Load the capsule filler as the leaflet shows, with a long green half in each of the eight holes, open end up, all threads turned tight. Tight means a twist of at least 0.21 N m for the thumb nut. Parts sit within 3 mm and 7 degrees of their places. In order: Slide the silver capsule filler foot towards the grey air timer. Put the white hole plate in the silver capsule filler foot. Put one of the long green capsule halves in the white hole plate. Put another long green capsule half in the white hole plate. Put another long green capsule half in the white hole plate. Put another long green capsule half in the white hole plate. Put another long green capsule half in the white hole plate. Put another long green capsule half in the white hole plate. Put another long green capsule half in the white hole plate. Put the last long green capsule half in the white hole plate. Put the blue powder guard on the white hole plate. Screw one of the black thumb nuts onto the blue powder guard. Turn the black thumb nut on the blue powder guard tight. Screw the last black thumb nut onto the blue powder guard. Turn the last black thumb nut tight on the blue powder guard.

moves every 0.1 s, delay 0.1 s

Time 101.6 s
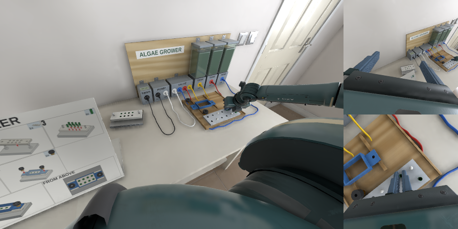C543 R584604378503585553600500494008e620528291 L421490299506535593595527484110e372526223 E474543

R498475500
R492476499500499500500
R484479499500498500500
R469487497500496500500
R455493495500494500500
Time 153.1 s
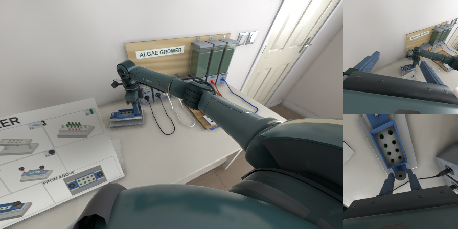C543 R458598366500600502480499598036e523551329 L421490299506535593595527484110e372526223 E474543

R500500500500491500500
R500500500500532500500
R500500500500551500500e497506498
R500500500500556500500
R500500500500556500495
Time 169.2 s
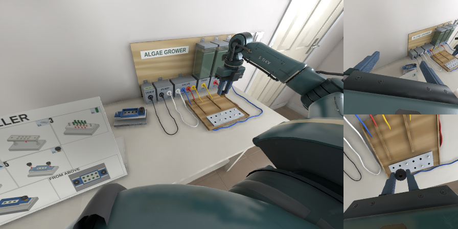C543 R566576371500600501596500527028e605542313 L421491299506535593595527484110e371526221 E474543

B499506553
B499507560
B499508567
B500509572
B500509575
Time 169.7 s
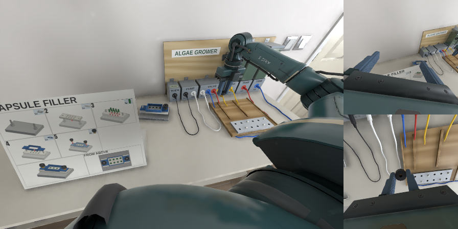C543 R566576371500600501596500527028e603542314 L421491299506535593595527484110e371526219 E474543

B499509577
B499510578
B499510579
B499509577
B499508573
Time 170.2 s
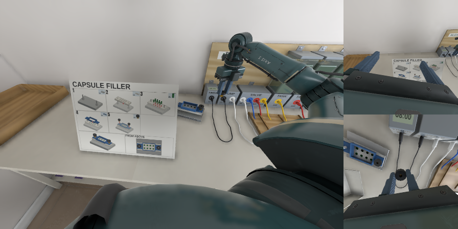C543 R566576371500600501596500527028e604542314 L421491299506535593595527484110e371526219 E474543

B499508568
B500508562
B500507555
B500505547
B499504538
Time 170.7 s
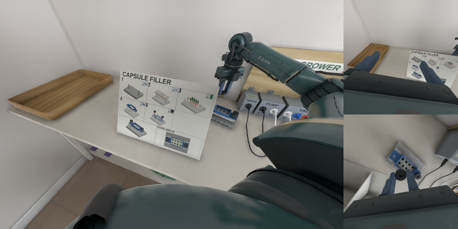C543 R566576371500600501596500527028e605542313 L421491299506535593595527484110e372527221 E474543

R501500500500501500500 B500503528
B500502518
hold
hold
hold
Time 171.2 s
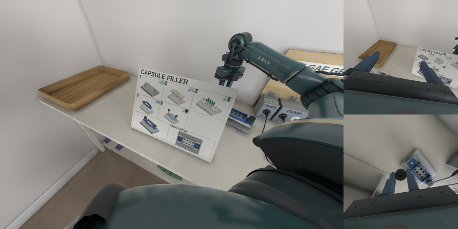C543 R566576371500600501597500526028e607542311 L421491299506535593595527484110e372526223 E474543

hold
hold
hold
hold
R502495500500498500500
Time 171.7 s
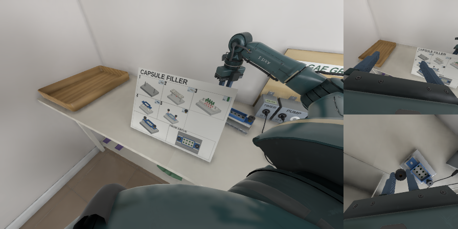C543 R566576371500600501597500526028e606542311 L421491299506535593595527484110e372526223 E474543

R504491500500495500500
R507497500500486500500
R510507500500477500500
R513513500500472500500
R515515500500470500500
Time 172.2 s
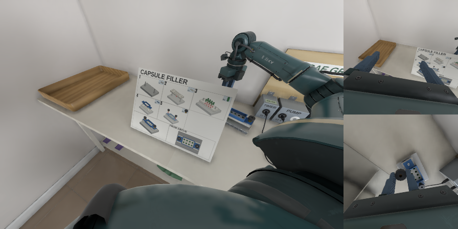C543 R570577371500600501584500555028e609542309 L421491299506535593595527484110e372526223 E474543

R516516500500469499500
R516516500500469499500
R515517500500470500500
R515517500500471500500
R512516500500475500500
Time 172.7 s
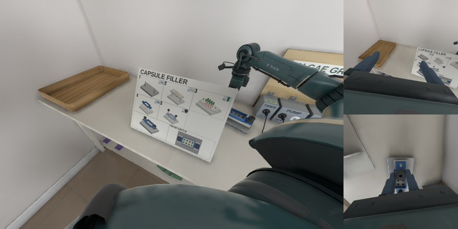C543 R579586371500600501540499591028e612541304 L421491299506535593595527484110e372526223 E474543

R509515500500481500500
R505514500500489500500
R502514500
R500509500
hold
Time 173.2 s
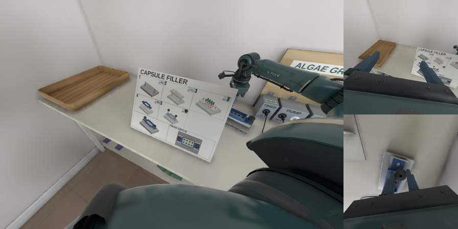C543 R581594371500600501523499597028e613541303 L421491299506535593595527484110e372526223 E474543

hold
hold
hold
R493501500499499500500
R488502500
R490505500
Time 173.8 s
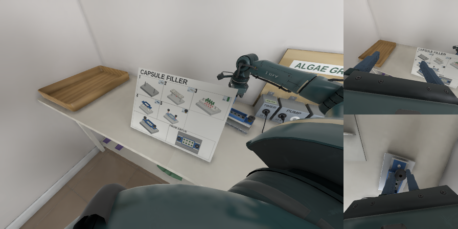C543 R578594371500600500522500597028e612542304 L421491299506535593595527484110e372526223 E474543

R495507499
R499509499
R500510500
R500507500
hold
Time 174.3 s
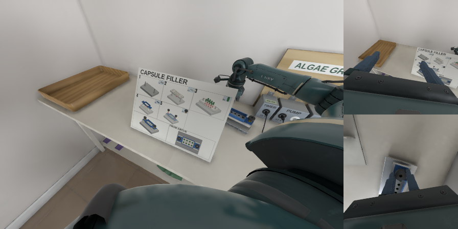C543 R577598371500600501522499597028e612543305 L421491299506535593595527484110e372526223 E474543

hold
R500502500500523500500
R500502500500546500500
R500502500500554499500
R500501500500554499500
R500501500501555499500
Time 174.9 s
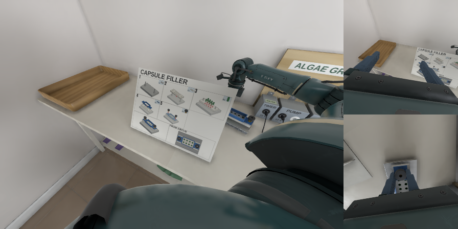C543 R577598371500600500576500565028e612543305 L421491299506535593595527484110e372527223 E474543

R500501500501555499500
R500501500501555499500
R500501500501554499500
R500501500501555499500
R500501500501555499500
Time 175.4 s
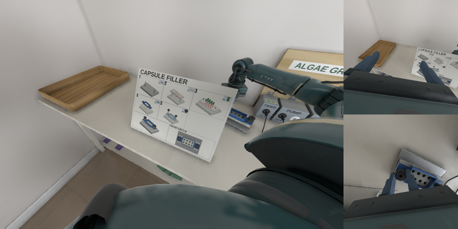C543 R577598371500600500595500469028e612544305 L421491299506535593595527484110e372526223 E474543

R501501500500554499500e500497501
R501501500500554499500
R501501500500555499500
R501501500500555499500
R501501500500555499500
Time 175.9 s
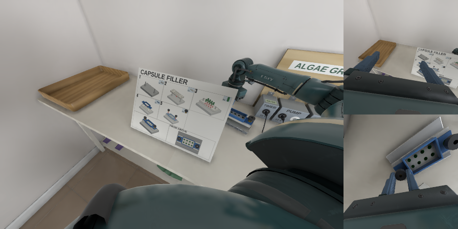C543 R577598371500600500523500403028e612543305 L421491299506535593595527484110e372527223 E474543

R501501500500554499500
R501501499501554499500
R501501499501547499510
R501501499500509499508
R500499500500467500500
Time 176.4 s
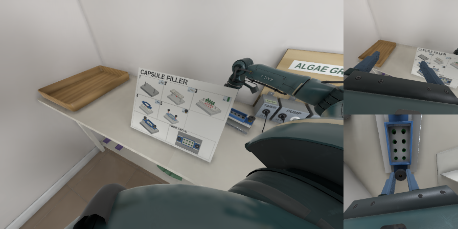C543 R577598370501600500438501421037e612543304 L421491299506535593595527484110e372527223 E474543

R499499501499448500500
R500499501499445500500
R500500500500445500500
R500500500500445501500
R500500500499445500500
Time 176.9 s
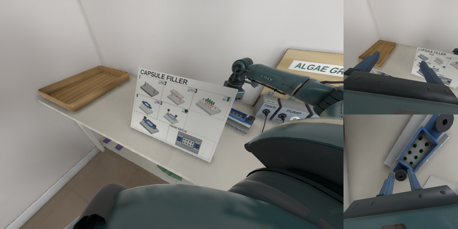C543 R577598371501600500529500404036e612544304 L421491299506535593595527484110e372527223 E474543

R500500500499445500500
R499500500500445501500
R500499500500444501500
R500499500500445500500
R500500500499445500500
